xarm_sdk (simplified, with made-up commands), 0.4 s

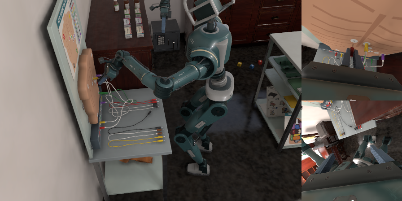R 324 -88 1177, -5 60 -80, 17 -79 -59, 110. L 581 384 1086, 65 23 -73, 34 -94 1, 10. Base. Camera -22 1460 2028, 21 -71 -68, -97 -24 -4
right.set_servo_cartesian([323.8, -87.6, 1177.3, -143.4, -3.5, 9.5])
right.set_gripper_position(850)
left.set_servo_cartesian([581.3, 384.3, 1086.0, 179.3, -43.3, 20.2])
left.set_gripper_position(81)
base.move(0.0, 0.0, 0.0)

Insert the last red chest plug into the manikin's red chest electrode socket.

right.set_servo_cartesian([323.9, -87.6, 1177.6, -143.4, -3.5, 9.5])
left.set_servo_cartesian([589.8, 385.9, 1084.9, 179.3, -43.3, 20.2])
left.set_gripper_position(0)
base.move(0.2, 0.1, 0.0)
